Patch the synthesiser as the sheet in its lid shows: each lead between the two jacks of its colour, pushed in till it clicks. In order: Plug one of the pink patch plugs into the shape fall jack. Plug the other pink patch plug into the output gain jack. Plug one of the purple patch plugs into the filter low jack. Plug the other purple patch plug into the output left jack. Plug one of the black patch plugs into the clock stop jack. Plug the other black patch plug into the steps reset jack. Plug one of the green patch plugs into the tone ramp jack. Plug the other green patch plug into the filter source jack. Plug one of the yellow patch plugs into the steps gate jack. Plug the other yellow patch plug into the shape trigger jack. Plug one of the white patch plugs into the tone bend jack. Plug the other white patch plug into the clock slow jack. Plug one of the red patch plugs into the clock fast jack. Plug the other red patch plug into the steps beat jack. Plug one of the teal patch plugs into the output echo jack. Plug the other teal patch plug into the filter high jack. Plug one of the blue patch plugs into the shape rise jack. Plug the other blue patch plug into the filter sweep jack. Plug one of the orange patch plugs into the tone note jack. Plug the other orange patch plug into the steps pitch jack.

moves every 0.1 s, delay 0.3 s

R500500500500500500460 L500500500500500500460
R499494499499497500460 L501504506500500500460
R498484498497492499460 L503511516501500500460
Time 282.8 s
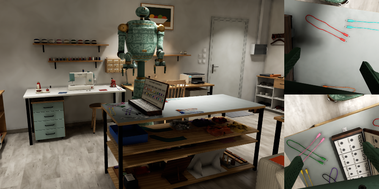C512 R462578871500600499595500530110e435521939 L551573883500600501596500530110e554516955

R496475496495485498460 L505519528502500501460
R495468492494480497460 L507527539502500501460
R496466489495476497485 L508532544502500501480
R498468487496474497500 L509535546503500501500
R500473486498473497500 L509535547504500501500
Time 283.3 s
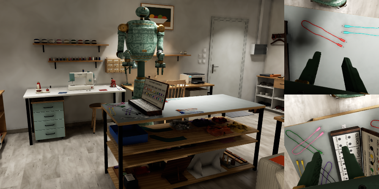C512 R460568869504600493587500549029e431520940 L553581894499600503595500530029e556519965

R501477485499473498500 L509535547503500501500
R502481484500473499500 L510535547503500501500
R503485484501473501500 L510534547503500501500
R504488484501473502500 L509534547503500501500
R505490484501474502500 L509535547503499501500
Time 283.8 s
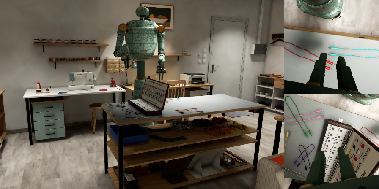C512 R460554861512599493552500586023e424518929 L558600920497600509595500530020e562521983

R505493486501478502500 L509535548503499501500
R505496489500482502500 L509534548503500501500
R503498493500489501500 L509533546503500501500
L508533545503500501500
L507528539
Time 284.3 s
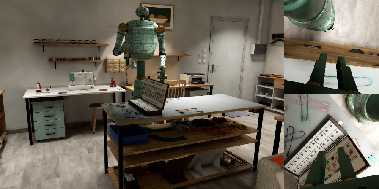C512 R463549853509600499509500600023e424513916 L562619946495599515595500530020e567520994

L506520529502500500500
L504511517
L501504506
hold
hold
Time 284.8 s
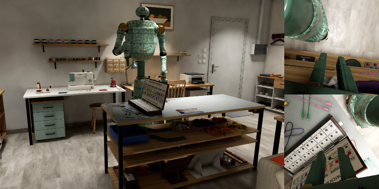C512 R463549853509600500506500600023e425513914 L566633965494598519595500530020e568519995

hold
B500498501
B499496503
B498493505
B497489506
B496486508
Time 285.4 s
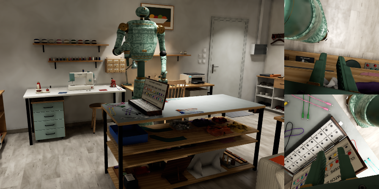C512 R463549853509600500506500600023e424513914 L565633965494598519595500531020e567519996

B495484510
B495481511
B494478513
B494476515
B493473516
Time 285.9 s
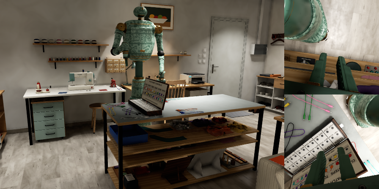C512 R459549851509600500502500600023e418513911 L557633967493598519594500534020e558519998

B492471517
B492469519
B492466521
B491464522
B490463522
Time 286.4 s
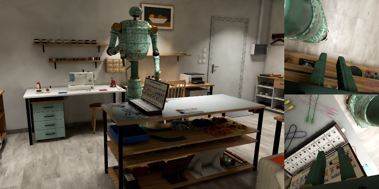C512 R451549848509600501496500600023e406513906 L541633970492598518592500540020e540519999

B490462523
B490460524
B490458525
B489457526
B489457526
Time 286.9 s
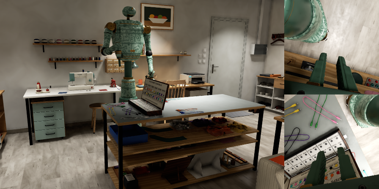C512 R440549843509600501487500599023e390513896 L519633972491598517588500548020e516519999

B489456526
B489456527
B489456527
B489455527
B489455527
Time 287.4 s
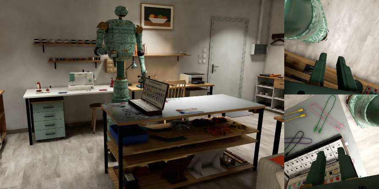C512 R428549836509600502477500597023e374513884 L494633972489598516583500556020e488519999

B489456526
B489457526
B489457526
B489458525
B489460524
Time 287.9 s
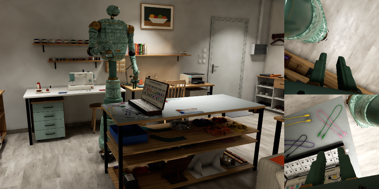C512 R417549827508600503467500595023e358513869 L469633970488598515576500565020e460519999

B490461524
B491462523
B491464521
B491466520
B492468520
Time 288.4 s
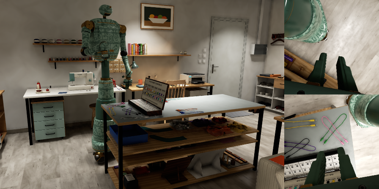C512 R408549819508600504459500591023e345513855 L446633966486598514570500571020e434519994

B492470518
B493473516
B493475515
B494478514
B495480512
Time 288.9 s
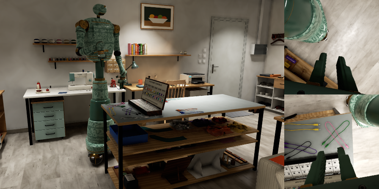C512 R401549811508600505452500588023e336513843 L429633961485598513565500576020e415519988

B496483510
B496486509
B497489507
B498491505
B498494503
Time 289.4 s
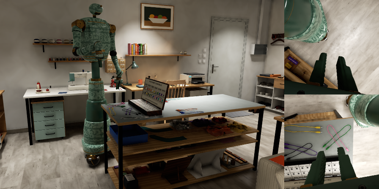C512 R398549807508600505448500586023e331513836 L418633957485598512561500579020e403519984

hold
B500499502
B499497506
B497494512
B496490517
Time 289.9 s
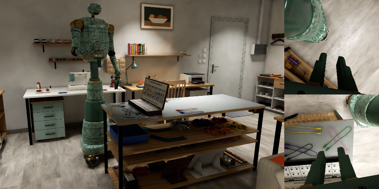C512 R397549805508600505447500585023e330513834 L416633956485598512560500580020e400519982

B495487522
B494485527
B493482532
B492479537
B491477541
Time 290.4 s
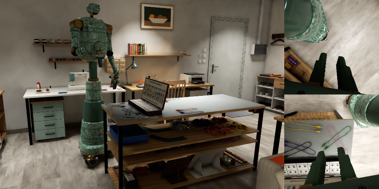C512 R400549805507600506441500581023e331513829 L408633957484598511554500584020e390519982

B490474545
B490472549
B489470553
B488468557
B488466560
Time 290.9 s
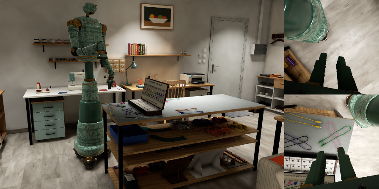C512 R406549806506600507429500571023e334513818 L389633957482598508540500592020e368519979

B487464563
B487462565
B486461568
B486460570
B486459571
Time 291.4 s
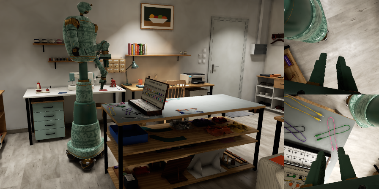C512 R415549809504600508415500552023e342513803 L363633951481598504518500598020e338519968

B486459572
B485458573
B485458573
B486458573
B486458573
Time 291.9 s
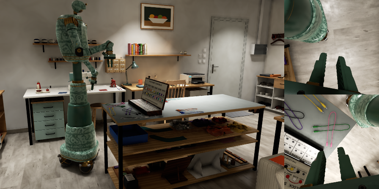C512 R424549814502600509404500527023e355513789 L336633937480598498490500600020e306519946

B486458573
B486459571
B486460570
B486462568
L500500500 B486463566
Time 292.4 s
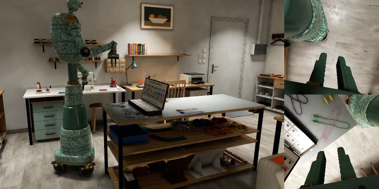C512 R431549822500600509400500499023e373513779 L313633916482598493463500593020e282519916

B487464563
B488465560
B488467556
B489470553
B490472550
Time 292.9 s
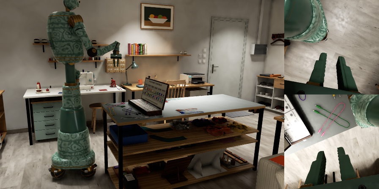C512 R436549830497600509403500475023e389513774 L297633892484598489441500581020e268519885

B490474546
B491477541
B492479537
B493481532
B494484527
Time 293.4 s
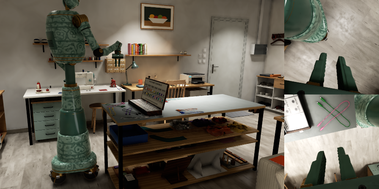C512 R438549837496600508410500457023e402513773 L290633872486598486427500569020e262519860

B495488522
B496491518
B497493512
B498496507
hold
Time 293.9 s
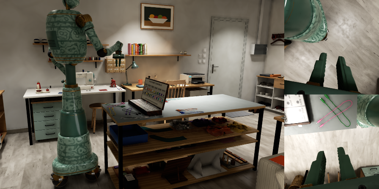C512 R439549841495600508414500448023e410513774 L288633861488598485421500561020e262519846

hold
hold
hold
hold
hold
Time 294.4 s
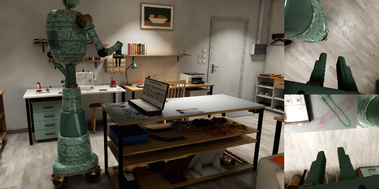C512 R438549841495600507415500447023e410513774 L288633860488598484420500560020e261519844

hold
R500502500e504501497 L500503500
R500506500e509502495 L500506500e501507499
R500510500e511505494 L500509500e500510498
R500513500e510508494 L499513500e500514498
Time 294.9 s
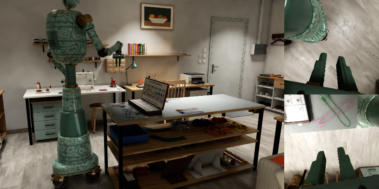C512 R438550841495600507415500447023e411513774 L288633860488598484420500560020e262520845

R500516500e510512495 L499517500e500518498
R500519500e510514495 L500520500e501520498
R500522500e509515495 L500522500e503521500
R500526500e507516495 L500525500e507521502
R500523499e506516496 L501523500e504521501
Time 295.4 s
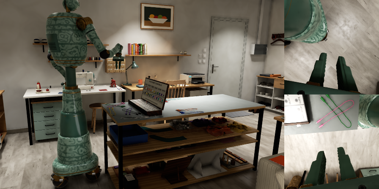C512 R438558841495600507415500447023e417518771 L288642860488598484420500560020e262528844

R500520499e506516497 L500520499e501521499
R500519500e506516497 L499519500e500520499
R500520500e506516498 L499520500e501520499
R499520500e505516498 L500520500e501520500
R500519500e505516498 L500519500e500520499
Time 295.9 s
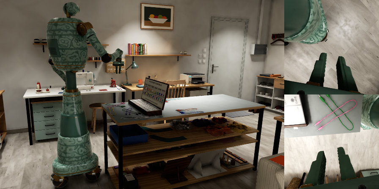C512 R439571841495600507415500447023e420527769 L288654860488598484420500560020e264539844

R500519500e505517498 L500520500e500520499
R500519500e505517498 L500520499e499521499
R500520500e505517498 L500520500e500521499
R500520500e505517498 L499520500e499520499
R500521500e504518498 L500521500e501521500
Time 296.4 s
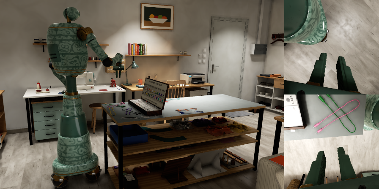C512 R438582841495600507415500447023e423536768 L288665860488598484420500560020e264551844

R500520500e504518498 L500520500e500521499
R500520499e505517498 L500519500e499521499
R500521499e504517498 L500520499e500520500
R500520500e504517499 L500520500e501520500
R500519500e504517499 L500520500e500520499
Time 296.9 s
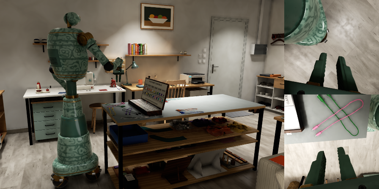C512 R438593841495600507415500447023e425546767 L288677860488598484420500560020e264562843

R499519500e505517499 L500519500e499520499
R500520500e505517499 L500520500e500520500
R500519500e504517499 L500520500e500520499
R500520500e504518499 L500520499e500520499
R500521500e505517499 L500520499e501520500
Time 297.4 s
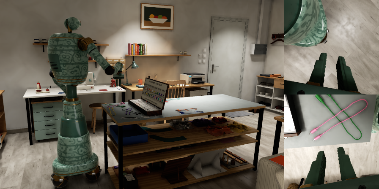C512 R438605841495600507415500447023e428555766 L288688860488598484420500560020e265573843

R500519499e505516499 L500519500e500520500
R500518499e505517499 L500519500e500520499
R500520500e505517500 L499520500e501520500
R500520500e505516500 L500520500e501520500
R500520500e505516499 L500519500e500520500
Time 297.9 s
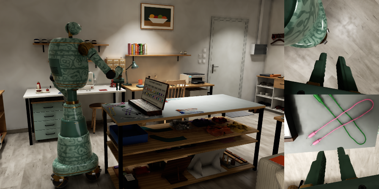C512 R438616841495600507415500447023e430565766 L288699860488598484420500560020e265584843

R499519500e505516499 L500519500e500520499
R499519500e506516500 L500519500e500520500
R500519500e506516499 L500520500e501520500
R501519500e507515499 L500520500e501520500
R500518500e508514499 L500518500e499520498
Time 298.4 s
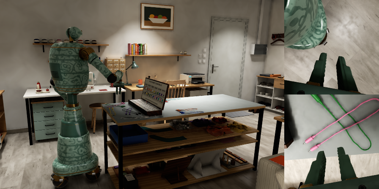C512 R438627841495600507415500447023e433574765 L288710860488598484420500560020e265595843

R500515499e509513499 L500514501e495519496
R500510500e508510499 L500511500e496515496
R500507500e506504500 L499507500e499509498
R500503500e504499500 L500504500e501504500
Re503498500
